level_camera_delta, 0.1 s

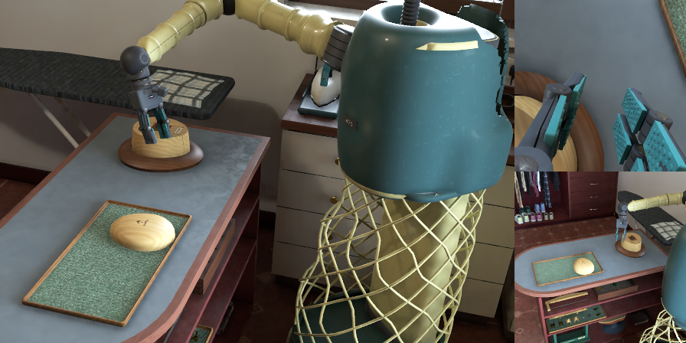R -252 977 1898, 31 91 -29, -73 3 -68, 41. Base. Camera 1917, 3 50 87, 100 -5 0

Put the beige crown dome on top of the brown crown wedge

R507515442510529508504 B500500500
